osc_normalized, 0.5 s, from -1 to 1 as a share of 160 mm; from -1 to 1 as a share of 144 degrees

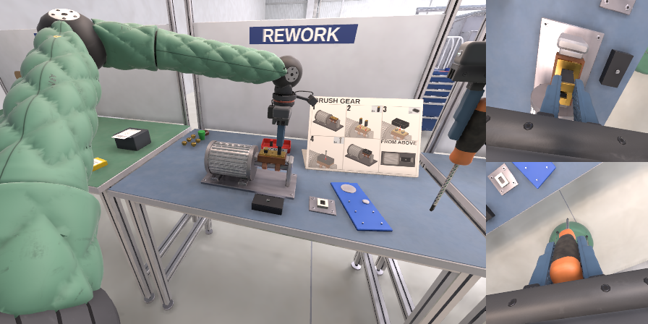R 578 -68 333, 1 0 -100, 4 -100 0, 29. L 734 311 174, 0 0 -100, -95 -31 0, 17. Base. Camera 137 53 450, 72 49 -48, 56 -83 0

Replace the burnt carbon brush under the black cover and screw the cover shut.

[0.000, 0.000, 0.000, 0.000, 0.000, 0.000, 1.00, -0.001, 0.002, -0.023, 0.000, 0.000, 0.000, 1.00, 0.000, 0.000, 0.000]
